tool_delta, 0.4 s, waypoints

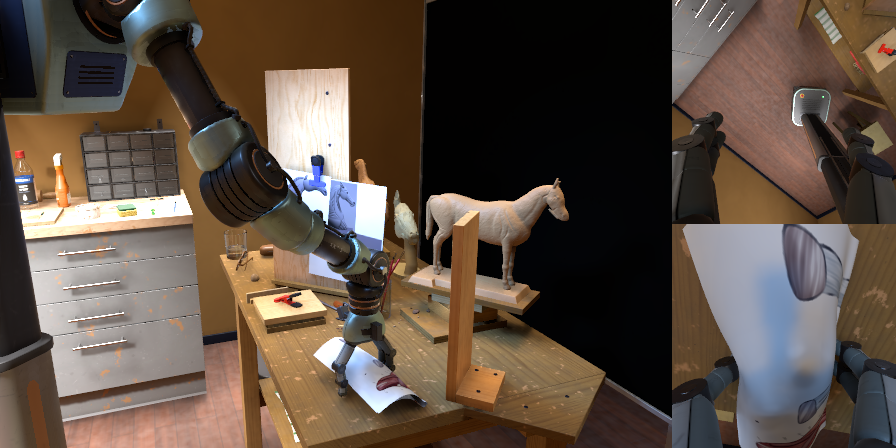R 46 553 909, -1 100 -1, 81 2 59, 83, tips 0 -50 146, 12 51 147, -12 50 147. L -686 -24 1292, 0 100 0, 90 0 -43, 126, tips 0 75 145, 12 -74 147, -12 -74 147. Camera 1353, 0 25 97, 100 1 0

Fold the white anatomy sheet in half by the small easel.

R499503495510499500513t500491500i500507500m500508501 L500500500500500500500
